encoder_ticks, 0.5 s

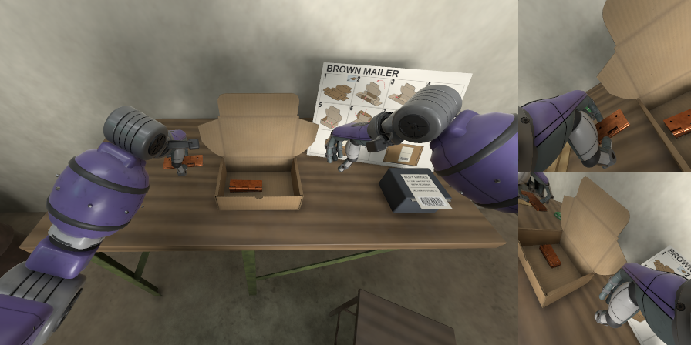R joints 73 55 -45 111 58 -70 19, 532 -200 939, 0 0 -100, 90 43 0, 21, tips 15 29 125, 21 65 126, 4 64 125, -13 65 121. L joints 55 29 -22 114 16 -94 36, 550 200 916, 5 1 -100, -99 -15 -6, 18, tips 17 -24 107, 17 -70 108, 6 -45 63, -10 -44 55. Torso joints 427. Base. Head 0 48. Camera 167 0 1307, 67 0 -74, 0 -100 0
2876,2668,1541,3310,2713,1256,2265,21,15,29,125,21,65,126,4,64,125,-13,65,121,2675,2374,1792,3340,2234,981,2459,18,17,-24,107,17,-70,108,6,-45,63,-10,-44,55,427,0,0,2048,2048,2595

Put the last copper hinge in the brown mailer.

2878,2669,1542,3311,2714,1256,2266,20,15,29,125,21,65,126,4,64,125,-13,65,121,2745,2252,1663,3325,2197,942,2469,3,18,-34,103,18,-61,105,6,-45,63,-10,-44,55,426,0,0,2048,2048,2593
